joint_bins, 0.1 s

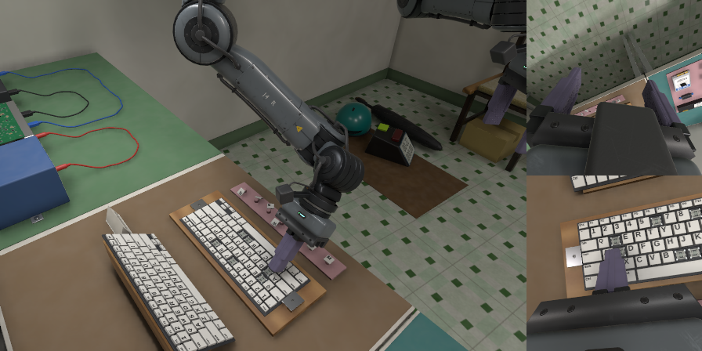R joints 0 19 -47 68 65 -74 -105, 302 -369 22, 0 -64 -77, -100 0 0, 0. L joints 13 -8 -29 91 19 -104 63, 462 8 247, 1 -10 -100, 77 -63 7, 94. Torso joints 674. Base. Camera 596 -657 569, -59 50 -63, 63 77 2

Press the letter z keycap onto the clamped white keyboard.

127 132 124 134 131 126 125 0 128 128 128 128 128 128 128 255 128 128 128 128
